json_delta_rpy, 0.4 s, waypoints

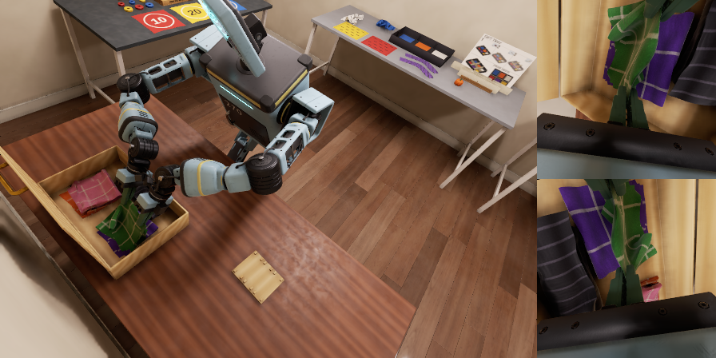R 640 -44 87, 55 8 -83, 84 1 55, 3. L 651 61 86, 55 -10 -83, -84 0 -55, 4. Base. Camera 868 588 1005, -57 -29 -76, -63 75 19

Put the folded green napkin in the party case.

{"right": {"position": {"x": -5.2, "y": -0.3, "z": -8.5}, "rotation": {"roll": 0.0, "pitch": 3.4, "yaw": 0.0}, "grip": 0.04}, "left": {"position": {"x": -8.3, "y": -0.2, "z": -8.5}, "rotation": {"roll": 0.3, "pitch": 3.3, "yaw": 0.0}, "grip": 0.06}, "base": {"forward": 0.0, "left": -0.3, "turn_left": 0.0}}
